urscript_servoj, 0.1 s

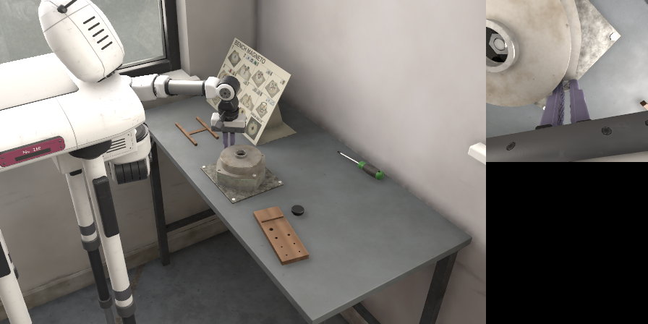R joints -77 96 79 122 79 96 81, 625 105 71, -1 0 -100, -79 61 1, 9. Torso joints 579. Base. Camera -118 -1211 1065, 42 70 -57, 85 -52 0
servoj([-1.3422, 1.6715, 1.3872, 2.1352, 1.3846, 1.6761, 1.4173])
rq_move(234)
set_torso([0.579])
set_base([0.000, 0.000, 0.0000])

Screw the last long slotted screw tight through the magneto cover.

servoj([-1.3356, 1.6625, 1.3827, 2.1334, 1.3939, 1.6819, 1.5586])
rq_move(199)
set_base([0.000, 0.000, -0.0001])
